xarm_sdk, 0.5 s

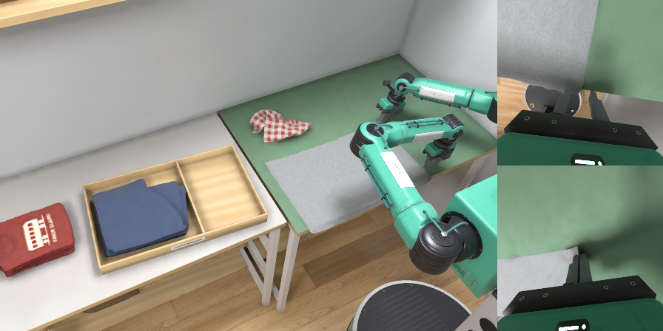R 753 -196 800, 3 26 -97, -3 -97 -26, 2. L 450 -196 841, 0 0 -100, -1 -100 0, 37. Base. Camera -228 977 2166, 57 -31 -76, -45 -89 3
right.set_servo_cartesian([753.2, -196.0, 799.8, -165.1, -1.2, -2.3])
right.set_gripper_position(12)
left.set_servo_cartesian([450.0, -196.4, 841.3, 179.8, 0.1, -0.3])
left.set_gripper_position(283)
base.move(0.0, 0.0, 0.0)

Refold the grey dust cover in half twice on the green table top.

right.set_servo_cartesian([753.1, -192.5, 800.4, -165.2, -1.2, -2.2])
right.set_gripper_position(0)
left.set_servo_cartesian([449.8, -195.9, 841.6, 179.8, 0.0, -0.3])
base.move(-0.2, -3.2, 0.0)
